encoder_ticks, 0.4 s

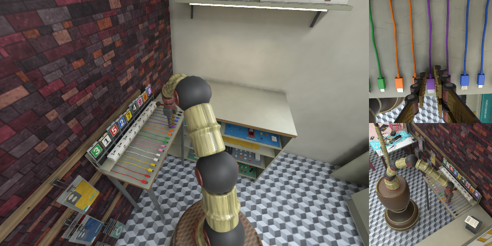R joints 15 30 17 79 0 53 127, 680 -170 28, 1 0 -100, 61 -79 1, 15. Torso joints 112. Base. Camera 47 144 765, 58 -39 -72, -56 -83 0
2216,2390,2239,2949,2051,2653,3496,15,112,0,0,2048

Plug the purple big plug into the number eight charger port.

2266,2310,2251,2996,2272,2590,3310,0,112,0,0,2048
